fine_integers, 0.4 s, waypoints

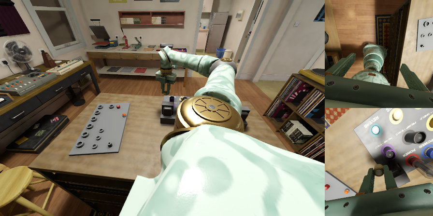R 251 -682 166, 0 0 -100, -99 12 0, 23. L 409 13 376, 0 0 -100, 0 -100 0, 110. Base. Head -72 39. Camera 74 -73 546, 24 -74 -63, -95 -31 0
25098,-68171,16650,-20799,23530,-69,2312,40904,1300,37553,31387,-6,36,11000,0,0,0,-12566,6818

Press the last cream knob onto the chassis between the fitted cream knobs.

13085,-76544,16166,-20955,23501,-42,43,40908,1303,37551,31391,-6,42,11000,-2,-11,-1,-12559,6818
